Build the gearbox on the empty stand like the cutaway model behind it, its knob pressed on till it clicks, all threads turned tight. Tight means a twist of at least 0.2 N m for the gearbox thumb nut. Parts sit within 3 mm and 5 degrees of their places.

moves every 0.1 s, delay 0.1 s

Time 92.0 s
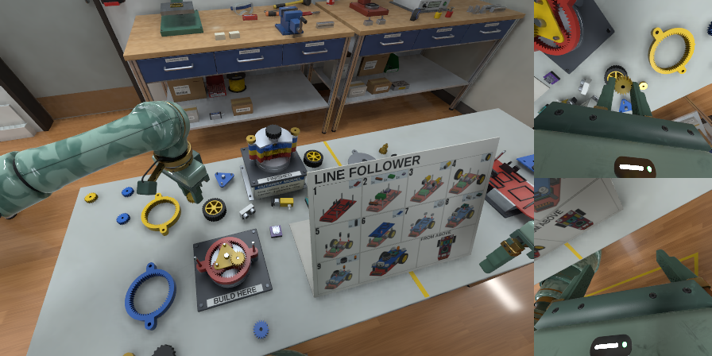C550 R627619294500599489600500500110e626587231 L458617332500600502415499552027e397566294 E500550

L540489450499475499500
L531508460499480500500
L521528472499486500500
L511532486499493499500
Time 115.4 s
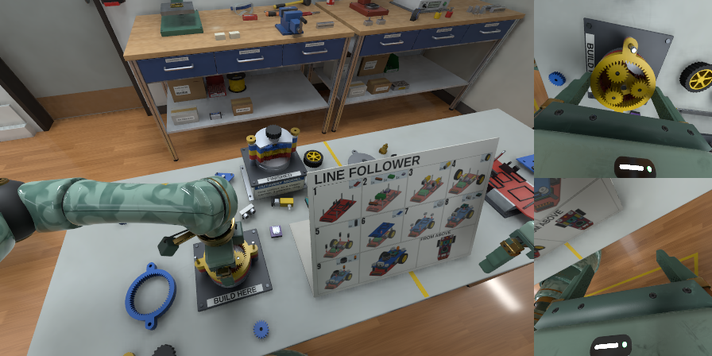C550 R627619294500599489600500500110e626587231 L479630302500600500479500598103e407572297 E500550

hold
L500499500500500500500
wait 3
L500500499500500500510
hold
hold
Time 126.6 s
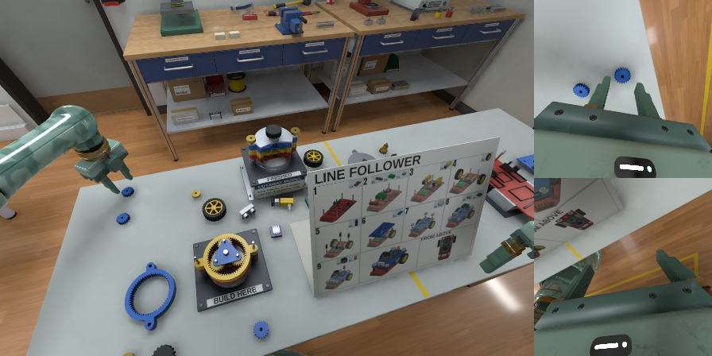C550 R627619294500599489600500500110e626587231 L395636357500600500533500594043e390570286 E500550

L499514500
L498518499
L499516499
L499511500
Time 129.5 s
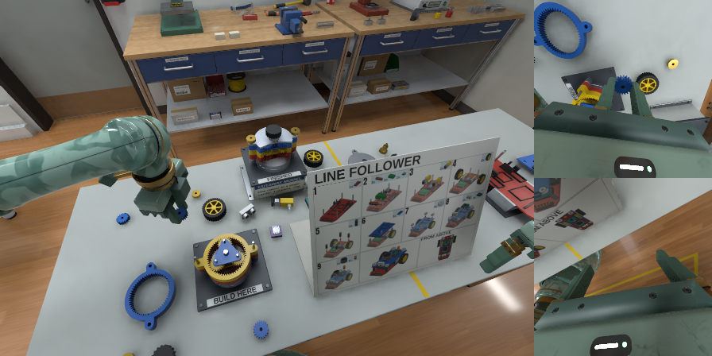C550 R627619294500599489600500500110e626587231 L455616320500600501513500599027e389565287 E500550

L556489465499495500500
L555491465500495499500
L548502469500496499500
L539514475500496499500e537514513
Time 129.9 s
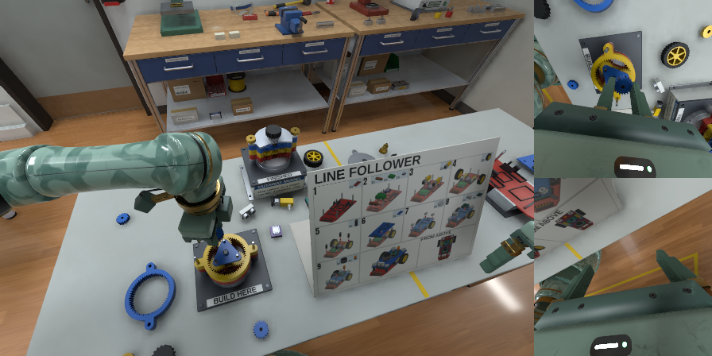C550 R627619294500599489600500500110e626587231 L478612305500600501506499600027e404562300 E500550

L522520485
L508519495
L501512499
L500504500500500500500
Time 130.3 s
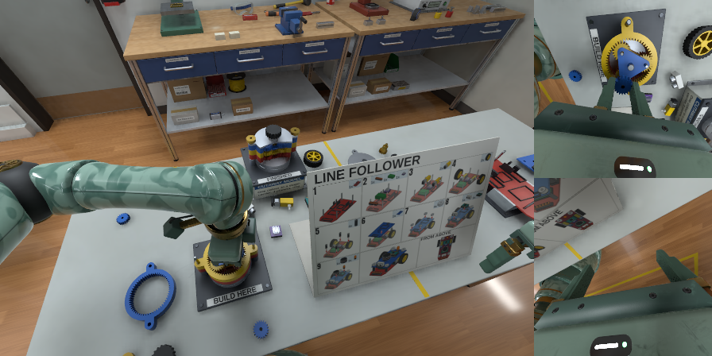C550 R627619294500599489600500500110e626587231 L486620300500600500503500600027e414568302 E500550

hold
hold
hold
L500501501
L500503501
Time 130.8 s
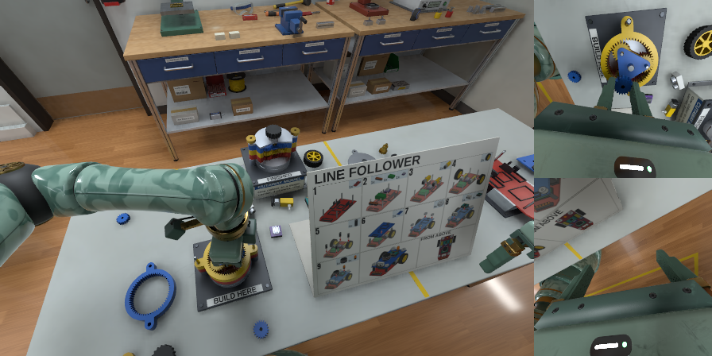C550 R627619294500599489600500500110e626587231 L486620300500600500503500600027e414569302 E500550

L500505501
L500506500
L500506500
L500505500
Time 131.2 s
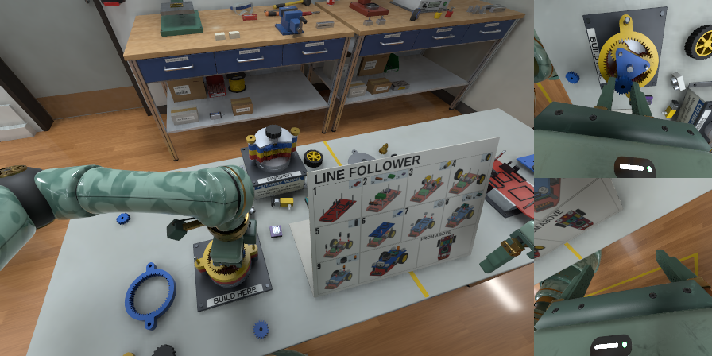C550 R627619294500599489600500500110e626587231 L486622301500600500504500600027e414571301 E500550

L500505500
L500505500
L500505499
L500505499
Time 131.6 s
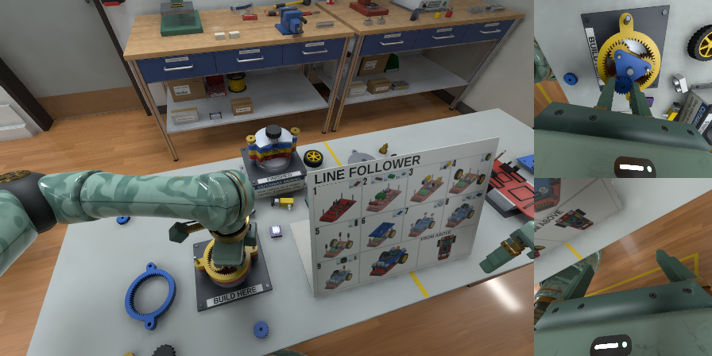C550 R627619294500599489600500500110e626587231 L486625301500600500503500600027e414572301 E500550

hold
L499499500
hold
hold
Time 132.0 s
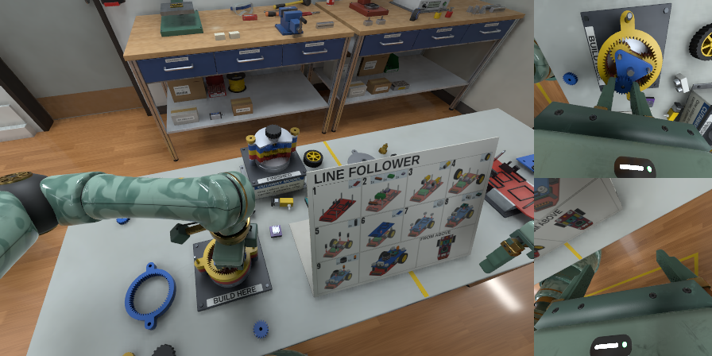C550 R627619294500599489600500500110e626587231 L486625301500600500503500600027e414573301 E500550

hold
hold
hold
L499500500500500500510
L499500500500500500509
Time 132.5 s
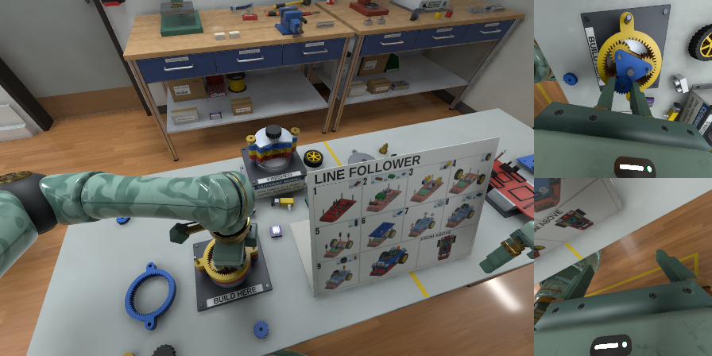C550 R627619294500599489600500500110e626587231 L486625301500600500503500600027e414572301 E500550

hold
hold
L500497500
L500488500
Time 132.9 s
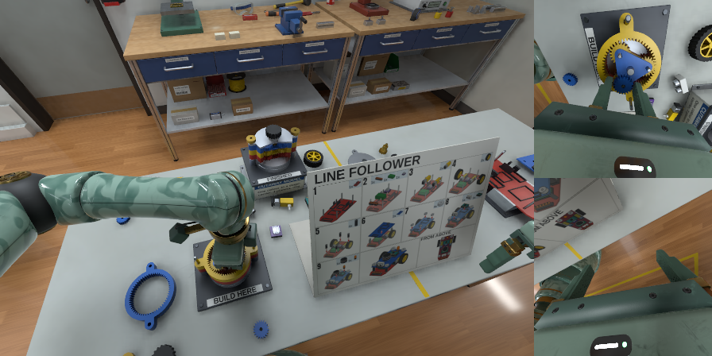C550 R627619294500599489600500500110e626587231 L486625301500600500503500600036e414572301 E500550

L496477501
L485468505500498500500
L470469511500496500500
L453487518499493500500
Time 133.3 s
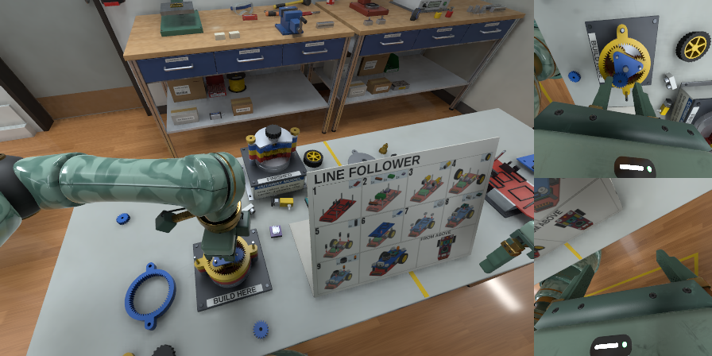C550 R627619294500599489600500500110e626587231 L482615303500600501502499600036e411565302 E500550

L442504523499491500507e450501467
L436512525500491500500e451506460
L436513525500491501500
L438512524500491501500
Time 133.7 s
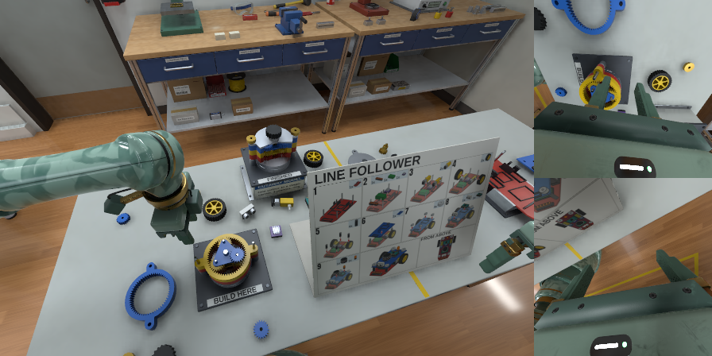C550 R627619294500599489600500500110e626587231 L457616312501600500489500599043e391563290 E500550

L438512525500491500500
L437512525501491500500
L437512525501491501500
L436512525501491501500
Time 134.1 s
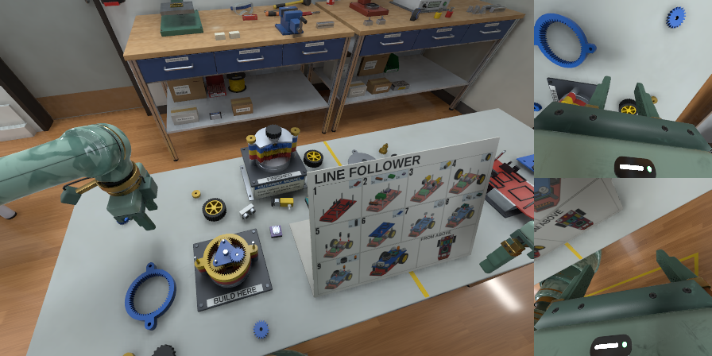C550 R627619294500599489600500500110e626587231 L430621323500600500476500597043e378561276 E500550

L439514524500492500500
L443519523500492500500
L453524519501493501500
L475524511501496501500
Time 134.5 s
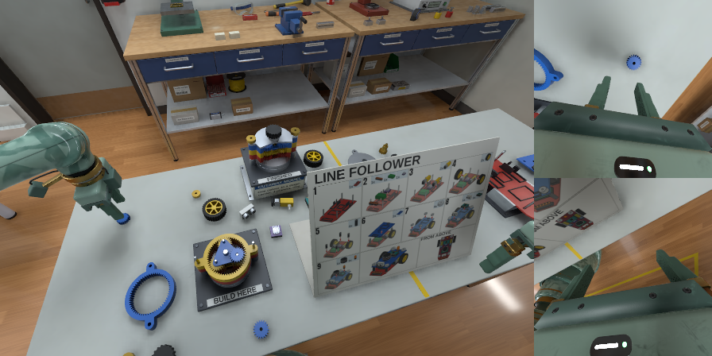C550 R627619294500599489600500500110e626587231 L405628333500600499464501593043e374560269 E500550

L493521504
L500512500
L501504500
hold
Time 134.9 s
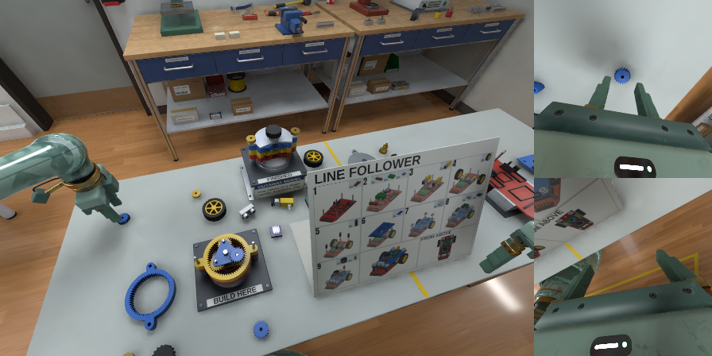C550 R627619294500599489600500500110e626587231 L400635334500600500463500593043e375563269 E500550

hold
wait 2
L501499499
hold
hold
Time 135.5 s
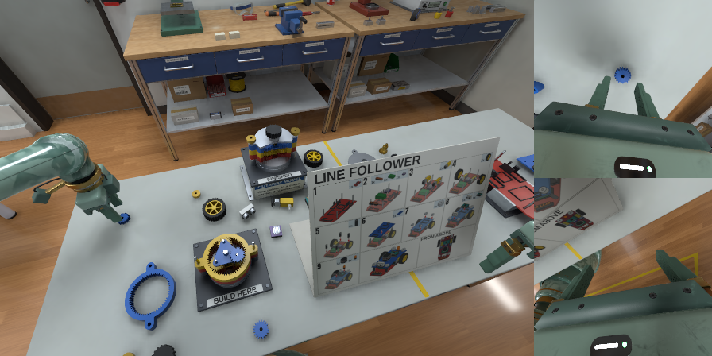C550 R627619294500599489600500500110e626587231 L401636334500600500463500593043e375563269 E500550

L500503500
L499508499
L499515498
L499518499
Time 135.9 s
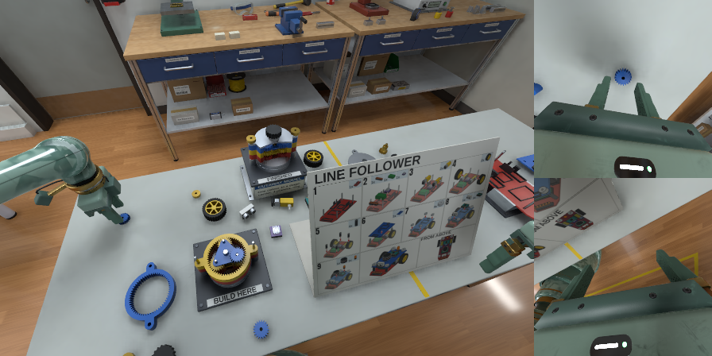C550 R627619294500599489600500500110e626587231 L401638334500600500463500593043e375564269 E500550

L499515499
L499511499
L500505500
hold
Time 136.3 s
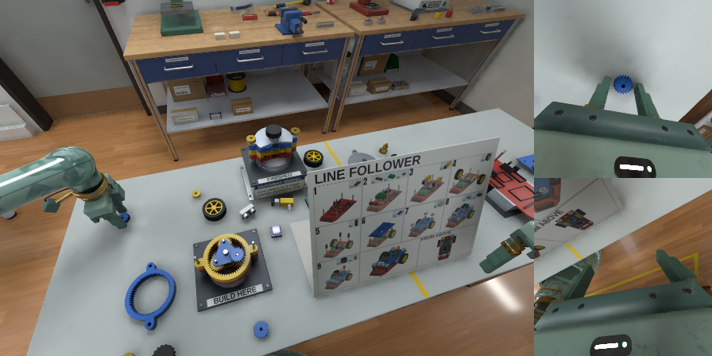C550 R627619294500599489600500500110e626587231 L400644334500600500463500593043e377567269 E500550

hold
L500499500500500500460
L500500500500500500460
L500500500500500500460
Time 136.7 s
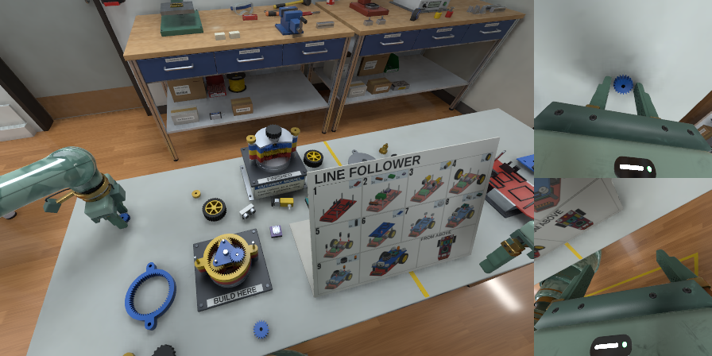C550 R627619294500599489600500500110e626587231 L400644334500600500463500593027e377567269 E500550

hold
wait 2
L500491499
L501480499
L506464498500498500500
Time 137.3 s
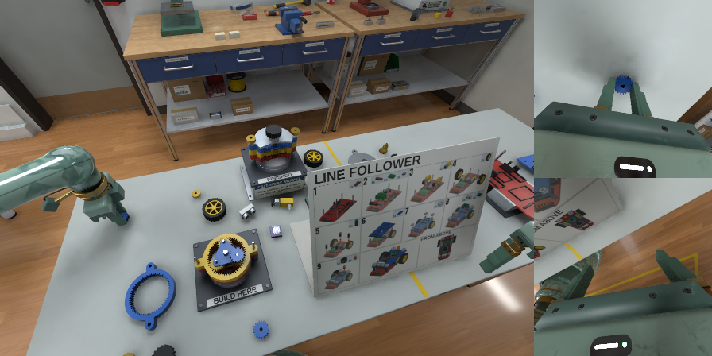C550 R627619294500599489600500500110e626587231 L401642334500600500463500593026e376566269 E500550

L514454495500494500500
L533461488500487500500
L550474483499480499500
L560483480499477499500
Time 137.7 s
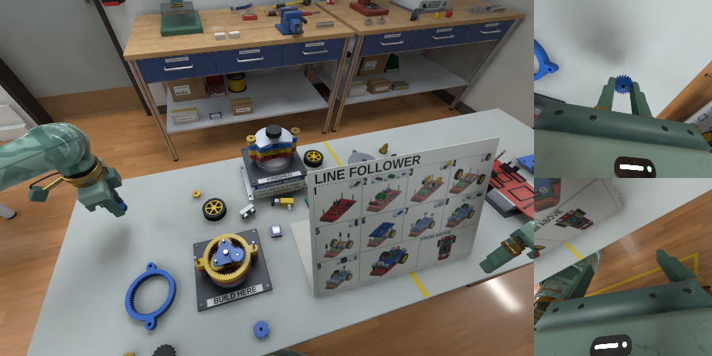C550 R627619294500599489600500500110e626587231 L410626331499600501450499587026e374560268 E500550

L562485479499476499500
L562486479499476499500
L561486479499476499500
L561486479500476500500
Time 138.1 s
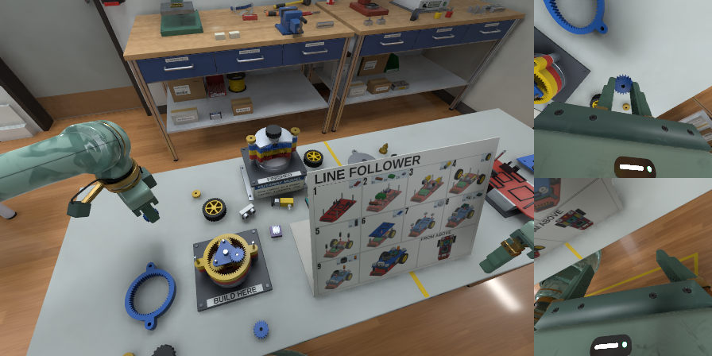C550 R627619294500599489600500500110e626587231 L436619322500600500424500565026e378561276 E500550

L562485479500476500500
L562485479500476499500
L560487480499477499500
L553498482499479499500
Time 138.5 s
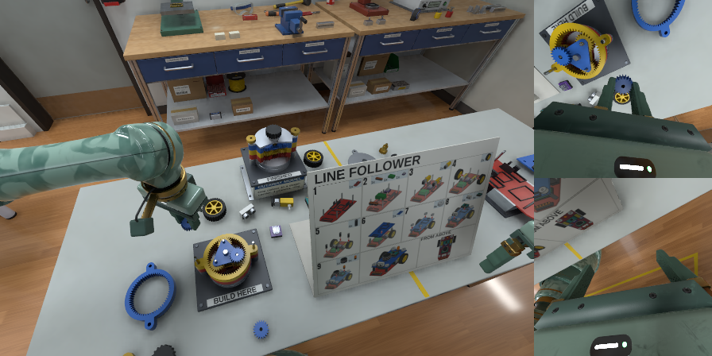C550 R627619294500599489600500500110e626587231 L462613314499600501406499534026e391559291 E500550

L545510485500482499500
L526518491500489499500
L509520496
L501513499
